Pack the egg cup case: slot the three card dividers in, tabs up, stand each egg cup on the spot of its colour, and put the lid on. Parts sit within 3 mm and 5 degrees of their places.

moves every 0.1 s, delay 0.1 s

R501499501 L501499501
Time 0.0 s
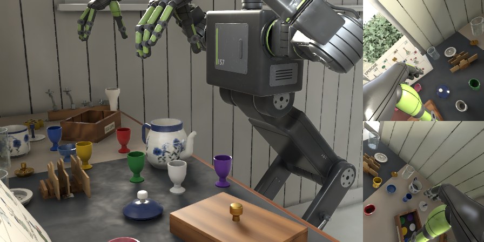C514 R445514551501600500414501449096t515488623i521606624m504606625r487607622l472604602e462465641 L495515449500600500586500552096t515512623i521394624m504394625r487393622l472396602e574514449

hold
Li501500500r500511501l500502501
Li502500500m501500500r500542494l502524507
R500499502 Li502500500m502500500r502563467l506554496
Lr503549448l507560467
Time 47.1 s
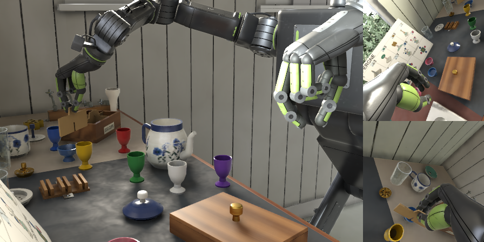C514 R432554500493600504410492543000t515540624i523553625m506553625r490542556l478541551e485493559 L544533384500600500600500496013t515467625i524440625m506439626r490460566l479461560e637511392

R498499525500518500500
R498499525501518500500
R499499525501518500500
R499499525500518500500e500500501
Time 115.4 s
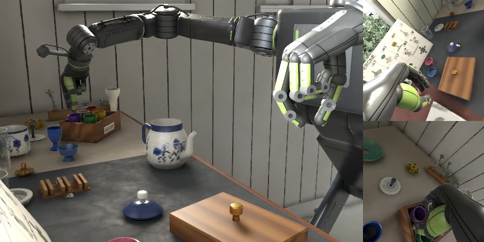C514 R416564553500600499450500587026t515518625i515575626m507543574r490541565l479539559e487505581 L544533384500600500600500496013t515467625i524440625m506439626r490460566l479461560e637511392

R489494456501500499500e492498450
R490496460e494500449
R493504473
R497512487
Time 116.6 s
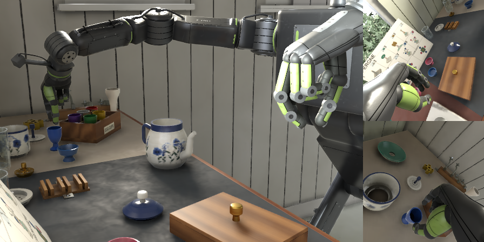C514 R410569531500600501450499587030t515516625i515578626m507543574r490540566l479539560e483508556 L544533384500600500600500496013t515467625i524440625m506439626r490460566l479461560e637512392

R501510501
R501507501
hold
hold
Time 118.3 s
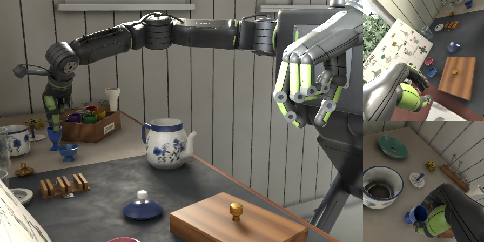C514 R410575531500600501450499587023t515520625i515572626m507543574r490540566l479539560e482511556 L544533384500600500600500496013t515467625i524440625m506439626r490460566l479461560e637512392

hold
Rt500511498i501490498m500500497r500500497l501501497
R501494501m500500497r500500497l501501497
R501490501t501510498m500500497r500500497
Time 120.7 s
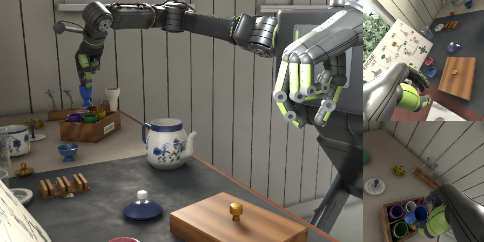C514 R428550563499600500451499587022t515521624i515571626m507545563r490542556l478542551e494502597 L544533384500600500600500496013t515467625i524440625m506439626r490460566l479461560e636512392

R522499537
R515506525
R509512513
R504509505
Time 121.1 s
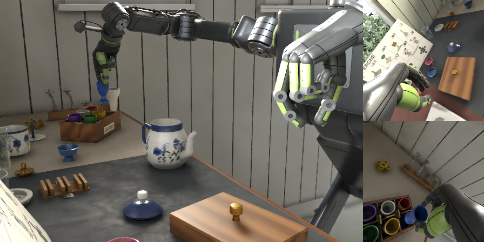C514 R436550579499600500451499587022t515521624i515571626m507545563r490542556l478542551e503510611 L544533384500600500600500496013t515467625i524440625m506439626r490460566l479461560e636512392

hold
hold
hold
R501502499
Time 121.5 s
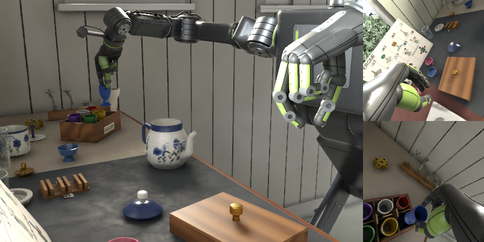C514 R437553580500600501451499587022t515521624i515571626m507545563r490542556l478542551e504511612 L543533384500600500600500496013t515467625i524440625m506439626r490460566l479461560e636512392

R502507499500499501500
R502516500
R501523500
R501527500
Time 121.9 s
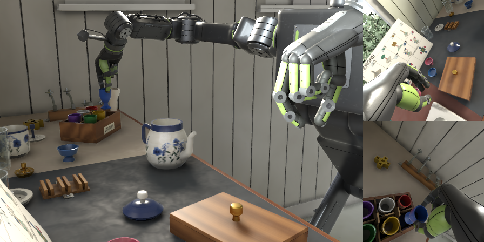C514 R437557580499600501450499587022t515521624i515571626m507545563r490542556l478542551e505512612 L543533384500600500600500496013t515467625i524440625m506439626r490460566l479461560e636512392

R501527500
R501522501
R501514501
R501508500
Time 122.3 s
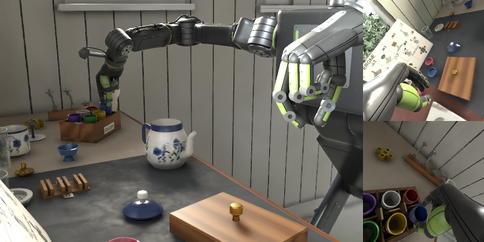C514 R437569580499600501450499587022t515521624i515571626m507545563r490542556l478542551e505514612 L543533384500600500600500496013t515467625i524440625m506439626r490460566l479461560e636512392

R501505500
R501502500t500509499r499501500
hold
hold
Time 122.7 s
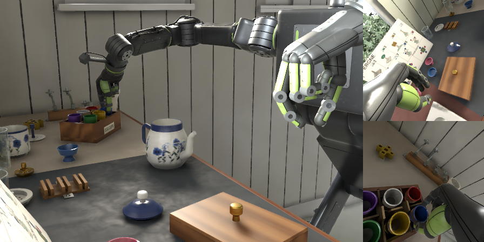C514 R437572580499600501450499587022t515521624i515571626m507545563r490542556l478542551e504514612 L544533384500600500600500496013t515467625i524440625m506439626r490460566l479461560e636512392

R502499500t500507499i501493499
Rt500502500i500497500
Rt500499500i500501500
R501498501t500497500i500503500
R501492501t500496500i500504500
R501484500
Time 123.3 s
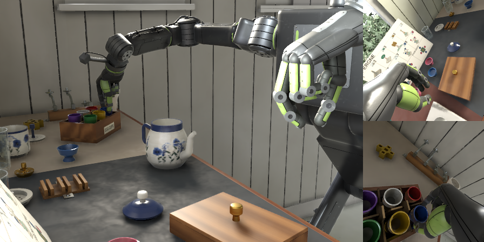C514 R437572580499600501450499587025t515519625i515573626m507545563r490543556l478542551e504514612 L543533384500600500600500496013t515467625i524440625m506439626r490460566l479461560e636512392

R501476500t500499500i500502500m500499504r500500502l500499501
R502472500m500499506r500498506l501498505
R502473500t500501500m500500506r500499504l500499504
R501477500m500500506r501497504l500499503
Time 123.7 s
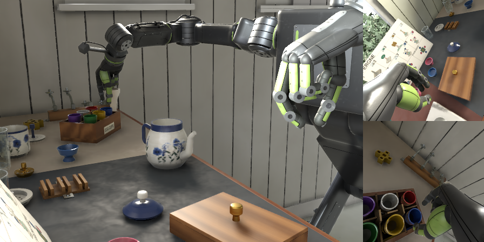C514 R437563580499600500450499587028t515517625i515576626m507544566r490542559l478540553e505513612 L543533384500600500600500496013t515467625i524440625m506439626r490460566l479461560e636512392

R501486500m500499505r500498504l500500502
R501495500m499499504r500499504
Rr500500502l501500502
Rm500500501r500501502
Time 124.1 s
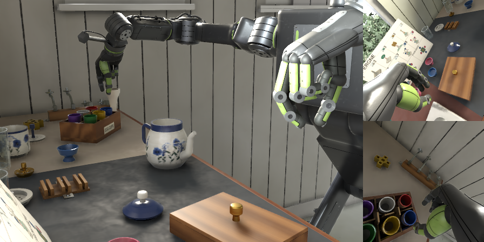C514 R437557580499600500450499587027t515517625i515576626m506543573r490539564l478540556e505513612 L543533384500600500600500496013t515467625i524440625m506439626r490460566l479461560e636512392

Rl500500502
Rt500497500i501504500m500500504l500500501
Rt500488501i502512501m499505522
Rt500478500i505520500m498527543l501499501
Rt501477499i506523498m500552544
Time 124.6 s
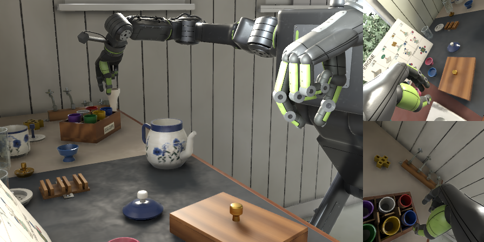C514 R437557580499600501450499587034t515513625i516582626m506543582r490540566l478540558e505513612 L543533384500600500600500496013t515467625i524440625m506439626r490460566l479461560e636512392

Rt501482497i506515498m501551525
Ri504508498m502535506
Rm501516499
hold
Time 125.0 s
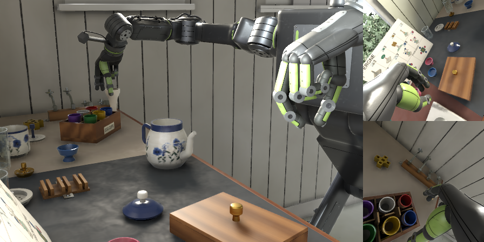C514 R437557580499600501450499587096t516489623i523604625m506599626r490540566l479539559e505513612 L543533384500600500600500496013t515467625i524440625m506439626r490460566l479461560e636512392

Rm500503500
hold
hold
R507496487t500518502i500484501m500488500
R514494473500498500500
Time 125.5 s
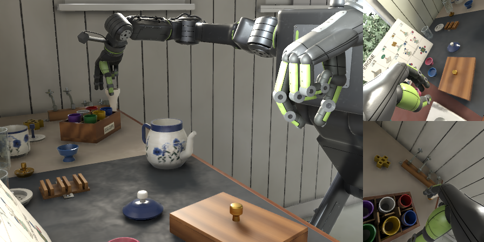C514 R437557580499600501450499587096t515487623i524606624m506607625r490540566l479539559e505513612 L543533384500600500600500496013t515467625i524440625m506439626r490460566l479461560e636512392

R520491462500495500500t499515501i500486501m500488500
R522490456500492500500t499512500i500487500m500488500e490488487
R523490453500488500500t500513500i500488500m500488500
R524490453500485500500t500513500i500489500m500488500
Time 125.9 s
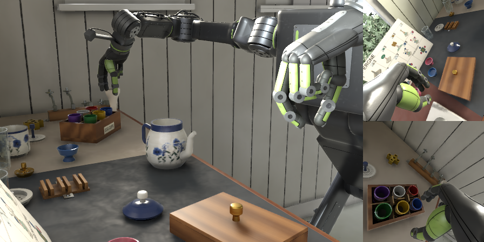C514 R445554565499600500444499583065t515508625i523585626m506590625r490540566l479539559e501509608 L543533384500600500600500496013t515467625i524440625m506439626r490460566l479461560e636512392

R524492453500484499500t500510500i500495500m500488500
R524493453500483499500t500502500i500495500m500489500
R523493452500483500500t500502500i500496500m500495500e487485476
R523494452500484500500i500499500m500500499e487483474
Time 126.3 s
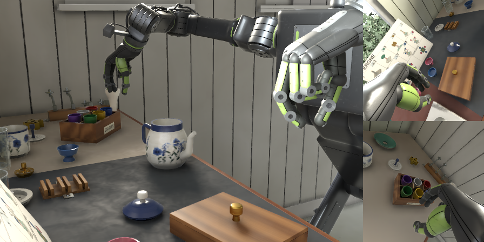C514 R455551544499600501426499568039t515520625i523575625m506575625r490540566l479539559e496504600 L544533384500600500600500496013t515467625i524440625m506439626r490460566l479461560e636512392

R524495453500484499500t501507498i500497499m500498499r500500498l500501499e488483473
R524497453499483499500t500502499i500498500m500498500r500500499l500501500
R523497453499483500500t500505499i500496500m500496500r500500498l500500499
R523498453500484500500t500497501i500501501m500501501r500500501l500500501
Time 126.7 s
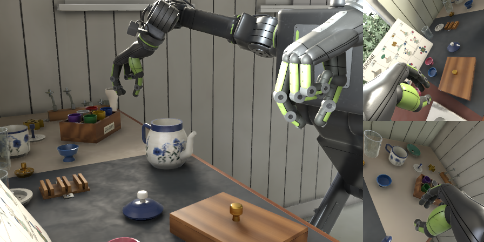C514 R465550523499600501412499547032t515525624i523571625m506572625r490540565l479539559e491497588 L544533384500600500600500496013t515467625i524440625m506439626r490460566l479461560e636511392

R523499453500484500500m500501500e491489463
R523499452499484499500i500502500e494488462
R524499453499483499500t500499500e496490461
R524498453500483500500e497492461
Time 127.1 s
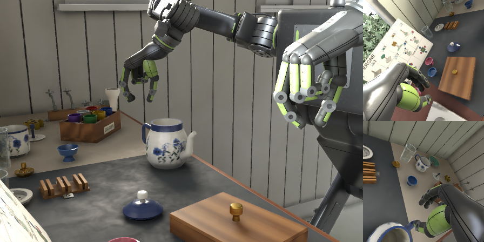C514 R475549502499600501403499524035t515522624i523572626m506572625r490540566l479539560e487493571 L544533384500600500600500496013t515467625i524440625m506439626r490460566l479461560e636512392

R523499453500484500500e498495460
R523499453499484500500e501495460
R523499454499483500500e503496462
R523498454500483500500e505497462
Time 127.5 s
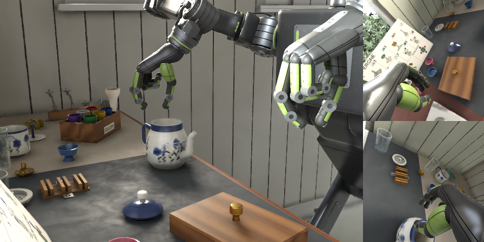C514 R486549481500600501400500500035t515522624i523572626m506572625r490540566l479539560e487490553 L544533384500600500600500496013t515467625i524440625m506439626r490460566l479461560e636511392

R523499454500484500500e506500462
R523501454499484499500e507502463
R523503454499484499500e509502464
R522505454499483500500
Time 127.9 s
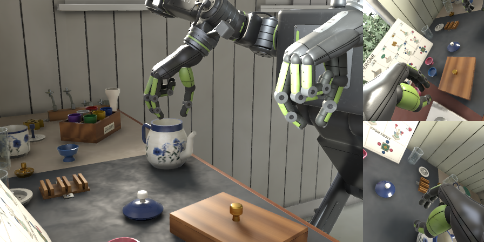C514 R496550461500600501403500475035t515522624i523572625m506572625r490540566l479539560e490489537 L544533384500600500600500496013t515467625i524440625m506439626r490460566l479461560e636511392

R522508455499483500500
R522509455499484500500
R522511455499484500500
R522513455499484500500e516512466
